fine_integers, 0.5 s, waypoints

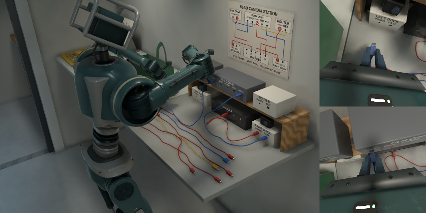R 594 89 200, 56 1 -83, 1 -100 -1, 15. L 482 269 108, 57 1 -82, 1 -100 0, 15. Base. Camera -390 -1240 933, 40 79 -46, 86 -49 -9
59405,8892,19998,-29990,-59,-9125,1457,48245,26909,10797,-29894,-120,-9435,1462,0,0,0

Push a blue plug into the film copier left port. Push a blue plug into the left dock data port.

61184,8899,20026,-29985,-49,-9165,0,48259,26916,10782,-29897,-120,-9429,0,34,11,-3
